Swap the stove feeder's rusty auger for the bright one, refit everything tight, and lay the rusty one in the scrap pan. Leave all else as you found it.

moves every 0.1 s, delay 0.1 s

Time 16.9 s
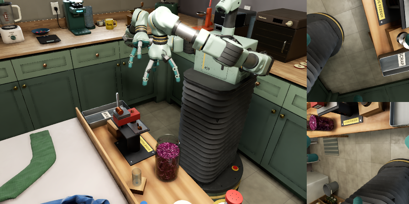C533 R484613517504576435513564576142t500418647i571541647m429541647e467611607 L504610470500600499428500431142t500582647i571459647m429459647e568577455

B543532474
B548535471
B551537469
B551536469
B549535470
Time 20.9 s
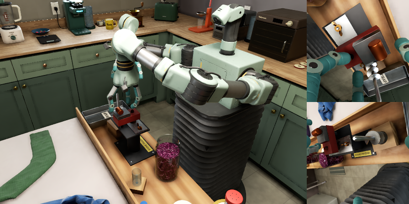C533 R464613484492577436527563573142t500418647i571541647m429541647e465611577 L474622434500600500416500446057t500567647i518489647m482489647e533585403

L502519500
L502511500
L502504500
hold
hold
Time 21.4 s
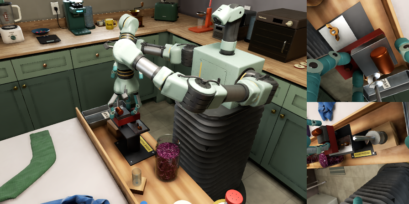C533 R464613484492577436527563573142t500418647i571541647m429541647e465611577 L474629434500600500416500446057t500567647i518489647m482490647e533591401

Lt500489500i496502500m504502500
L502498499t500487500i495503500
Lm505502500
Lt500497500i495503500m505503500
Lt500499500i495503500m505503500
Li495503500m505503500
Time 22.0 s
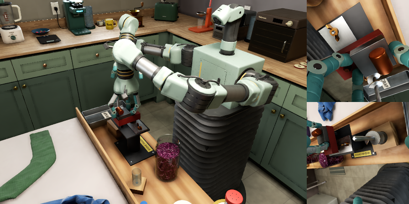C533 R464613484492577436527563573142t500418647i571541647m429541647e465611577 L474629434500600500416500446043t500558647i514492647m487492647e533591401

Li494503499m505503499
Li494504499m501501499
Li494504499
Li494504499
Lt500489500i491506494m509506495
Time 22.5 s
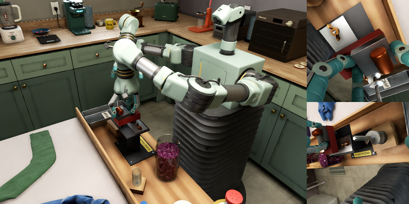C533 R464613484492577436527563573142t500418647i571541647m429541647e465611577 L474629434501600500416501446038t500559646i508494648m490494647e533590401

Lt500474498i477514482m523514484
Lt500462493i467520466m533520470
Lt500459491i467522464m533520467
Li467522465m532521468
L502497500
L502494501
L502491501i468523466
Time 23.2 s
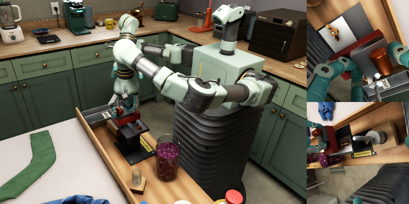C533 R464613484492577436527563573142t500418647i571541647m429541647e465611577 L474629434500600500416500446031t500556646i505495646m494495645e533591401

L502484501
L503478500
L503474500
L503469500
L502463500
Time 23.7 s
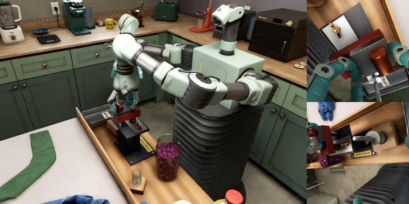C533 R464613484492577436527563573142t500418647i571541647m429541647e465611577 L474624434500600500416500446031t500556646i505494646m495494645e533587403

L504459497500499501500
L513464483500496501500
L523474466500494500500
L530491451501492500500
L532498446501491500500
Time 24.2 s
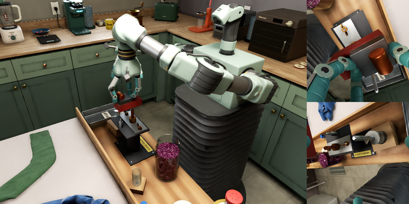C533 R464613485492576436527563572142t500418647i571541647m429541647e465611577 L477610429500600500418500443031t500556646i505494646m495494645e538576402

L533500445500490500500i468524465m530523468
L533498447500490500500
L533497448499491500500
L533497448500491500500
L533498447500491500500
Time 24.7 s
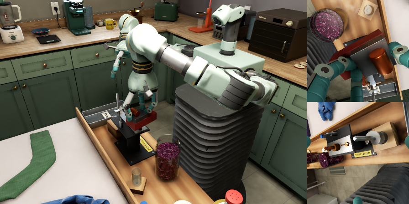C533 R464613484492577436527563573142t500418647i571541647m429541647e466611577 L493610401500600500428500430031t500556646i505494646m495494645e558576381

L533500447500490500500i469525466
L531508449499490500500
L528518454499489500500
L521535467500490499500e519532479
L514547479500490500500
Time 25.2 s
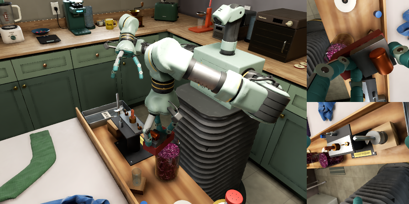C533 R465613484492577436527563573142t500418647i571541647m429541647e465611577 L506615378500600500441500419031t500556646i505495646m495495645e573582370

L507556492500491500500
L503558497499492500500m529523469
L501559501500494500500
L501558502500495500500
L501556501
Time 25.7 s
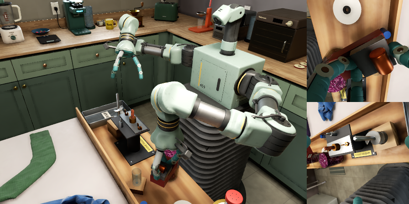C533 R464613484492577436527563573142t500418647i571541647m429541647e465611577 L508642374500600501451501413031t500556646i505495646m495495645e576604364

L501552501499498500500
L501541501
L501528501
L501514501500500501500
Li469525467m529523470
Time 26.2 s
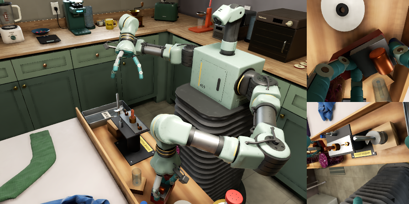C533 R464613484492577436527563573142t500418647i571541647m429541647e465611577 L508663374501600500454500411031t500556646i505495646m495495645e577616363

hold
hold
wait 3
L500496501
Lt500461491i470525468m528523471
L500496501
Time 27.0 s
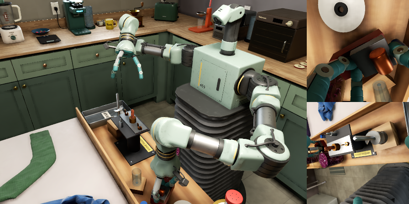C533 R464613484492577436527563573142t500418647i571541647m429541647e465611577 L508664374500600500454500411031t500556646i505495646m495495645e577616363

hold
hold
L501503500
L501510499
L502516499499500499500
L502516499
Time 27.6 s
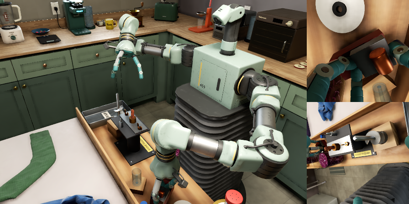C533 R464613484492577436527563573142t500418647i571541647m429541647e465611577 L508667374500600500454500411031t500556646i505495646m495495645e577617363

L501512500
L501509501m527523472
L501504501
hold
hold
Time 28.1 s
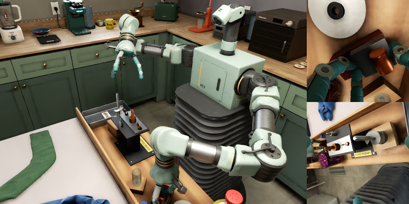C533 R464613484492577436527563573142t500418647i571541647m429541647e465611577 L508673374501600500454500411031t500556646i505495646m495495645e577621363

L501499500500500500500t500470495i476520478m522518481
L501498500t500490500i491508494m508507495
Lt500501500i501500500m499500500
Lt500501500i501499500m499499500
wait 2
L500495498
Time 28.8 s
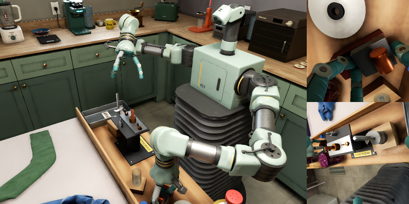C533 R464613484492577436527563573142t500418647i571541647m429541647e465611577 L508673373501600500454501411037t500559646i507493647m493493646e577621363

L499489496t500498500
L499479497
L501472501t500498500i499502499m501502499
L503472504t500498500i502500499m497500499
L503478504t500496501i510496500m489495501e496490501
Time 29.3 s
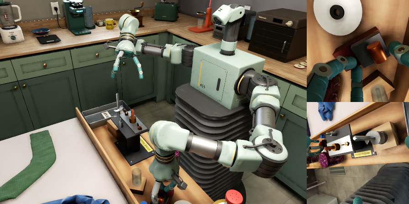C533 R464613484492577436527563573142t500418647i571541647m429541647e465611577 L508664373501600500454500411035t500557646i508494646m492494645e576615363

L502486503t500494500i517491500m481490501e498498501
Lt500493500i519491500m482491501e498500501
Lt500492500
L501499500t500493500
Lt500493500
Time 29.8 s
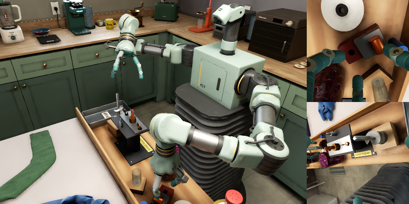C533 R464613484492577436527563573142t500418647i571541647m429541647e465611577 L508661374501600500454500411057t500548646i527485646m473484646e576614363

Lt500493500
Lt500493500
Lt500493500
Lt500493500
hold
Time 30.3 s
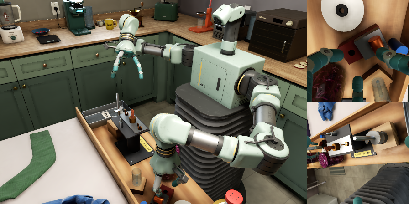C533 R464613484492577436527563573142t500418647i571541647m429541647e465611577 L508661374501600500454500411052t500537646i528484646m472484646e576614363

Lt500499500i503498500m497498500
L501493500t500510500i510494500m490494500
L501484500t500519500i517490500m483490500
L501469501t500525500i522487500m478487500
L501455501t500526500i524486500m476486500
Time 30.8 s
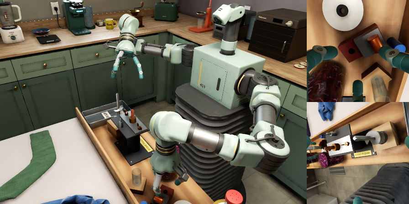C533 R464613484492577436527563573142t500418647i571541647m429541647e465611577 L508658373501600500454500411077t500547647i540477647m461477647e576613363

L501444501t500526500i524486500m476486500
L501438501t500520501i520488500m480488500
R503500497504500500500 L501439508500502500500t500511500
R506503491509501499500 L499444520500506500500t500507499
R509505484514501498500 L496458536500510500500i501500500
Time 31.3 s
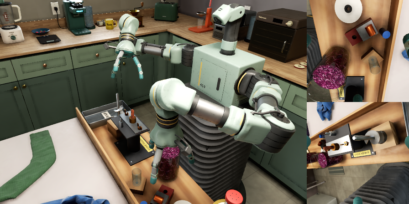C533 R465614483492580440528560575142t500418647i571541647m429541647e464609574 L508630376501600500451500413142t500580647i571459647m429459647e574592366

R510507481518502497500 L494475549500514500500t500502500
R511508480520502497500 L493489558500517500500e475497513
R511508480520502497500 L493496562501519500500t500499500
R511508480520502497500 L493498563501519500500
R511507480519502497500 L493499563501519501500
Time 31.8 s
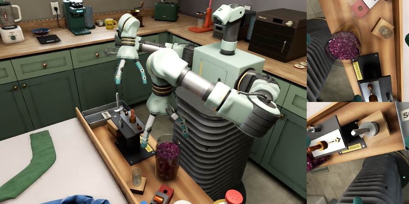C533 R469619474495594467533533589142t500418647i571541647m429541647e460597554 L504623402501600500430500429142t500582647i571459647m429459647e563588373

R512508480519502497500 L493498563500518501500
R512509480519502497500 L493499563500518501500
R511514482518501498500 L493504556501516500500
R509521485515501498500 L494513545501513500500
R506524490510501499500 L497520529501509500500e480520511
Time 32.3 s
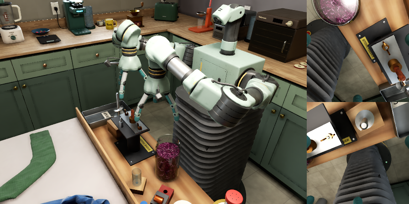C533 R474625467499600496536504593142t500418647i571541647m429541647e461589534 L501625429500600500413500450142t500582646i571459647m429459647e548589383

R503523495 L499522514e488523504
R502516499 L501517504
R502508500
hold
hold
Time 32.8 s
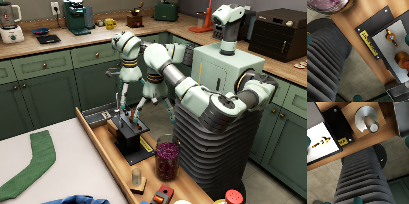C533 R474632465500600500537500593142t500418647i571541647m429541647e460593531 L500632432500600500412500453142t500582646i571459647m429459647e545595384

hold
hold
R500499501 L501500500
L501500500
hold
hold
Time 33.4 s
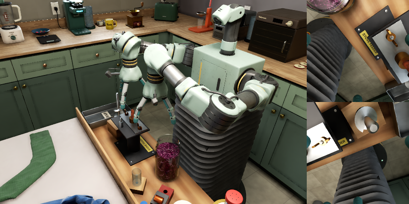C533 R474632466500600500537500593142t500418647i571541647m429541647e460593531 L500632432500600500412500453142t500582646i571459647m429459647e546595384

R501504500 L501505500
R500510500 L501510501
R500515501 L501515501
R500516501 L501515500
R501515501 L501515500
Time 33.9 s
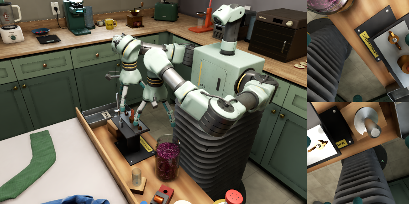C533 R474637466500600500537500593142t500418647i571541647m429541647e460596532 L500637432500600500412500453142t500582646i571459647m429459647e545599383

R502513500 L502513500
R503508499 L504508498
R505504497 L507504496
R507500496 L509501495
R508499496 L511500496
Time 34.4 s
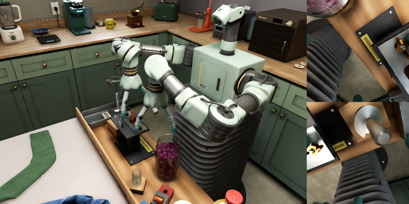C533 R475641465500600500537500593142t500418647i571541647m429541647e459599531 L502641431500600500412500453142t500582646i571459647m429459647e547602381

R509499498 L511499498
R510499499 L512498500
R510499501 L512498503
R511498502 L512498505
R512498504 L510498509
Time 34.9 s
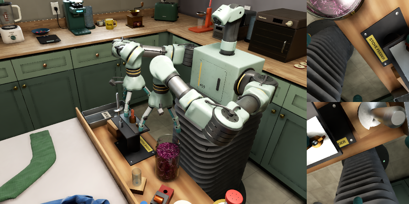C533 R478641464500600500537500593142t500417646i571541647m429541647e459599530 L506641431500600500411500453142t500584646i571459647m429459647e549603380

R511498506 L508498511t500498502
R509499508t500502501 L504498513t500497502
R506499509 L500499513
R504499510e499504505 L495499513
R502499510t500503501e499505505 L492499511t500497501
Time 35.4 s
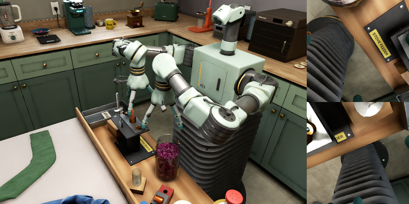C533 R482641467499600500537500593142t500416646i571541647m429541647e459600530 L508641436500600500412500453142t500583647i571459647m429459647e547603381

R499498510 L490498509t500498500
R497498509t500503501 L489498506
R494498508t500503501 L488499503t500501499
R493498507 L488499499t500503499
R492498505 L490499495
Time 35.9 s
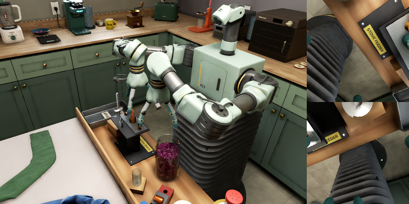C533 R480641471500600500536500593142t500418647i571541647m429541647e459601535 L502641439500600500412500453142t500578648i571459647m429459647e542602386

R491499503 L492499493t500504499
R491499500 L495499490t500505498
R490499498 L498499489
R491499497t500499500 L502499487t500504498
R492499495 L505500488
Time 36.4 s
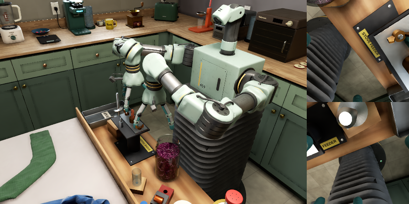C533 R476641471500600500536500593142t500421648i571541647m429541647e459600537 L499641435500600500411500454142t500581647i571459647m429459647e543602385

R494499493t500497499 L508500489
R496498491 L511499491
R499498491t500496498 L512499493
R500499492500500500500t500495498 L513499496
R501499495
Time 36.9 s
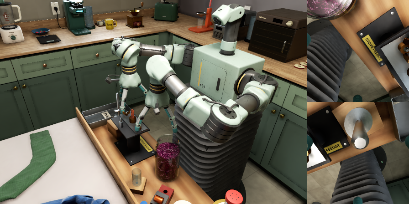C533 R473641468500600500537500593142t500420647i571541647m429541647e459599535 L503641431500600500411500454142t500585645i571459647m429459647e547602381

Lt500498501
Lt500497502
L502499500t500496502
Rt500498499 Lt500496502
Lt500496502
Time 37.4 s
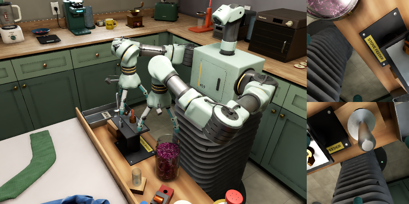C533 R473641468500600500537500593142t500418646i571541647m429541647e459599534 L504641430500600500411500454142t500584646i571459647m429459647e548602380

L502499500t500496502
R502498499 Lt500496502
R503498499
Lt500496501
hold
